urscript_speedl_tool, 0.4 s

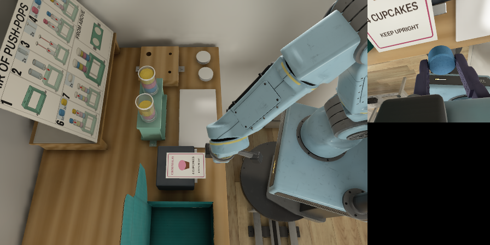R 85 733 203, 0 100 0, 2 0 100, 38. Base. Camera 813, -2 92 40, 100 2 0

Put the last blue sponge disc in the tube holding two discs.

speedl(in_tool([0.103, 0.069, -0.166, 0.00, 0.00, 0.00]), a=5)
rq_move(128)
set_base([0.000, 0.000, 0.000])
